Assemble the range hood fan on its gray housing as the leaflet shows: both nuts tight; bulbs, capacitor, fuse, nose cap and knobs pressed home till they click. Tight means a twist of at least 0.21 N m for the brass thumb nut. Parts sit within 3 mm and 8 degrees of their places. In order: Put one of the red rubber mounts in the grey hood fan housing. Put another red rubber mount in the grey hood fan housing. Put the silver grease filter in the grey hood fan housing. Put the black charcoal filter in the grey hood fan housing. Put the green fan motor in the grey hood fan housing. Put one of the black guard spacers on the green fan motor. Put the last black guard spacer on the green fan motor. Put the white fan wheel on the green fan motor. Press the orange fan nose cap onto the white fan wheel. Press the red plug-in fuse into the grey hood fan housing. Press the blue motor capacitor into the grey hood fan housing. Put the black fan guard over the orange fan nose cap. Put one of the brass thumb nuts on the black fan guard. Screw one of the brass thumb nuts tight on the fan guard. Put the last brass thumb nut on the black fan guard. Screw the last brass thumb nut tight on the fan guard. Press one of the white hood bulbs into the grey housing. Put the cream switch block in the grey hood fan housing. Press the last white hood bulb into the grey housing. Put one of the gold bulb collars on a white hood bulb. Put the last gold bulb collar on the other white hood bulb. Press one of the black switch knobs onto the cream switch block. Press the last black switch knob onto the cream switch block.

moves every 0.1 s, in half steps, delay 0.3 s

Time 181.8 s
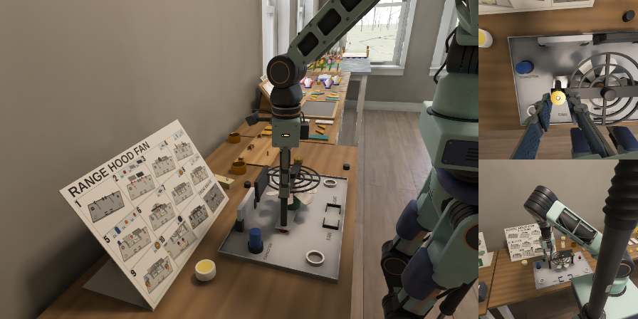C525 R522592411499600500513500599032e581465381

R501500502500454500500e498492510
R501500502500416500500
R500500500500398500500
R500500500500394500500
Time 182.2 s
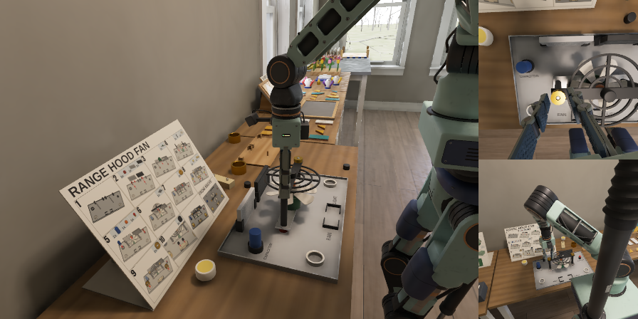C525 R522592411499600500506500600037e581465381

R500498500500394500500
R500498500500394500500
R499500503500392500500
R498500501500394500500
